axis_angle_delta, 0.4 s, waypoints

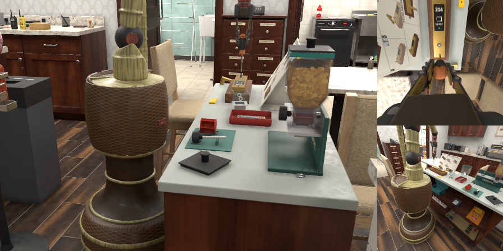R 413 435 1009, 0 0 -100, -94 -34 0, 31. Base. Camera 1109 -1416 1241, -45 83 -33, 88 48 0

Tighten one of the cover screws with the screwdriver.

position: 0.0 -0.2 0.0; rotation: 0.00 0.00 1.00 52.9; gripper: 0.0
